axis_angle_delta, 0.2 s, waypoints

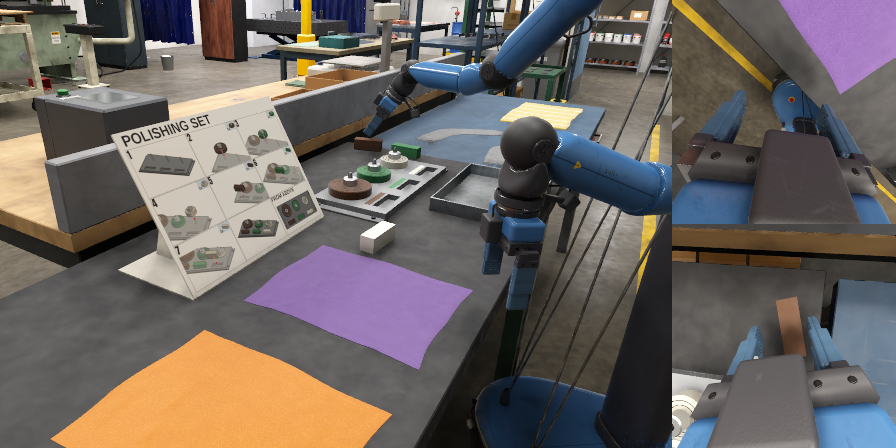R 482 -732 73, 51 -19 -84, -35 -94 0, 60. L 426 258 76, 0 0 -100, 0 -100 0, 94. Base. Camera 761 931 487, -9 -91 -41, -100 9 2

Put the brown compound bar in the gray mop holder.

right position: 0.2 -0.8 -0.1; rotation: -0.55 -0.70 0.45 1.1
left position: 0.0 0.1 0.0
base: 0.0 0.0 0.0
